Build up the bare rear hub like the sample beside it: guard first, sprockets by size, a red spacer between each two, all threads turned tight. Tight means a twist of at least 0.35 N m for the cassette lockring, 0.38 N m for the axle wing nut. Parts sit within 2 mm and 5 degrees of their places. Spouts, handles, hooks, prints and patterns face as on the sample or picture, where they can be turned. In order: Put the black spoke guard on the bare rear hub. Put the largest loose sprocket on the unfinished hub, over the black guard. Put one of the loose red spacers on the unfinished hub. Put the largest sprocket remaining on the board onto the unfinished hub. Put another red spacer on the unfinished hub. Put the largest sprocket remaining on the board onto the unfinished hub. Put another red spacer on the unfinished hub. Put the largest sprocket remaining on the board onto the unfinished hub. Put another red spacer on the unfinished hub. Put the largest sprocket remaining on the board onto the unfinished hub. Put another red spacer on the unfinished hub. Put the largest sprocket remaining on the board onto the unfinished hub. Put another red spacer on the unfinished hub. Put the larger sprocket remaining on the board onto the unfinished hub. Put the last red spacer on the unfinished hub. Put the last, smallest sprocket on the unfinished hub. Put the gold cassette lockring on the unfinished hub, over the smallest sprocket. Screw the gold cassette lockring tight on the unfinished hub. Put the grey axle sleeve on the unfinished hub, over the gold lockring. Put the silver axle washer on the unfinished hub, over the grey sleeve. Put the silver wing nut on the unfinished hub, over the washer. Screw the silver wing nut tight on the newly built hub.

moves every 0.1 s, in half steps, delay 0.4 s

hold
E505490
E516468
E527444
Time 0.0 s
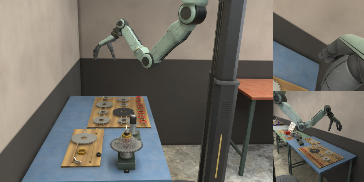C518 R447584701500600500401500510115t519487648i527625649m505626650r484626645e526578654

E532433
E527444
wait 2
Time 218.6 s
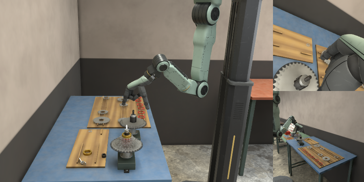C518 R503620564500600500408500539083t520487647i520623649m507554597r486549590e591606601

R480498540498494500500t500510501i500491501
R475504555496492500500t500511500i500490500
R478510565494490503500t500510500i500490500
R483516570494488503500t500510500i500490500
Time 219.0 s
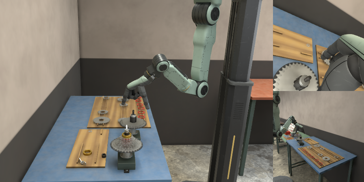C518 R502620564500600500408500538082t520487648i520624649m508552590r487548581e591606601

R487520572494486503500t500510500i500490500
R493524571494486503500t500510496i500490493
R499526568494486503500t500511489i500489488
R505528566496486502500t501510484i501491486
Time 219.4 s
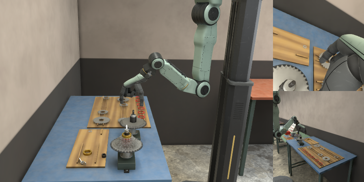C518 R497621576500600497405501532062t520501649i520611650m508552590r487548580e595606603

R509530565496486502500i501496492
R512534563494486503500t501505491i501495492
R516538563494486501500t499502497i500499497
R520538562494484501500t500501499i500500498
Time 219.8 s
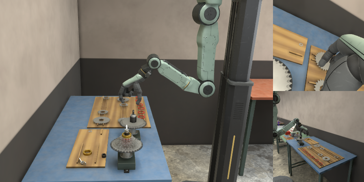C518 R495626591500600491402502521041t520514645i520596643m508552590r487548580e603606603

R524542562494484501500
R528546559494484501500t501499500
R532550559494484501500
R534554557494486501500
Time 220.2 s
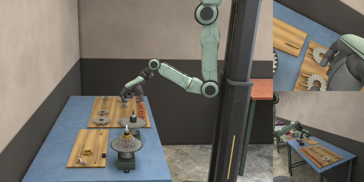C518 R498633605500599487400501510029t521522631i522589632m508552590r487548580e608605599

R533554551496486500500
R531552543498488500500
R528552533498490500500
R523548526498494500500
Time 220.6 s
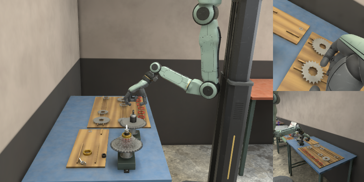C518 R504643619501598481400501497031t521522631i521591632m508552590r487548580e607605594

R514540517
R507530509
R504516504
hold
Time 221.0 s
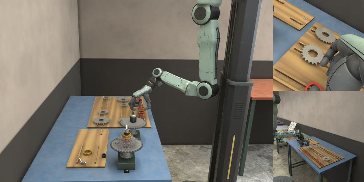C518 R511655628502597477401499487031t521521631i521591632m508552590r487548580e603605592

hold
hold
R498510500
R498522500500498498500
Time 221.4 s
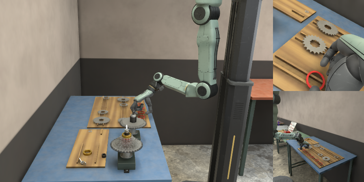C518 R513662631502597477401499487031t521521631i521591632m508552590r487548580e602606592

R498524500
R500518500
R500510500
R500504500
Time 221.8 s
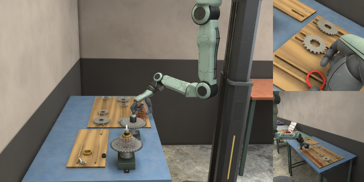C518 R513664631503597477401499486031t521521631i521591632m508552590r487548580e602606593

hold
hold
Rt500502498i500498498
Rt501505498i501495498
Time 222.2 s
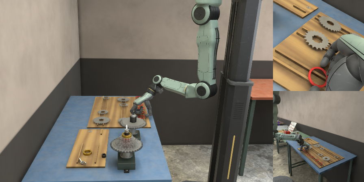C518 R513667631503597477401500486031t521521631i521591632m508552590r487548580e601606593

Rt501508498i501492499
Rt500503500i500500499
Rt500501499i500499499m500500498r500501498
Rt500501499i500499499m500499496r500500496
Rt500502499i500496499
R500496500t500503500m500500496r500500496
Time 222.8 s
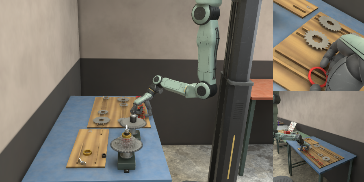C518 R513667631503597477401500486023t522527629i522585631m508552590r487548580e601606593

R500492500i500497500m500500496r500500497
R500486500m500500496r500500497
R500480500t501503499i501496500m500500496r500500497
Rt501504499m500500497r500501497
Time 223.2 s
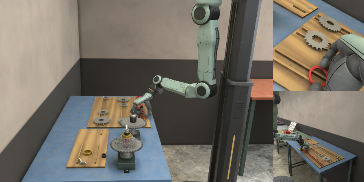C518 R513667631503597477401500486022t522527628i522585630m508552586r487548576e601606593

R500496500t500503499i500497499m500501498
Rt500502499i500498499m500501500r500502499
Rm500501501r500501501
R500496500m500500502
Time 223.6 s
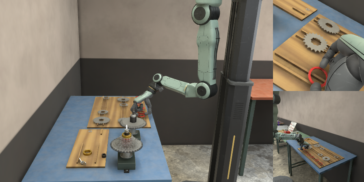C518 R513664631503597477401500486022t522527629i523585631m508552581r487548572e602606593

R497480494
R495460488
R487442473
R480432458500500502500
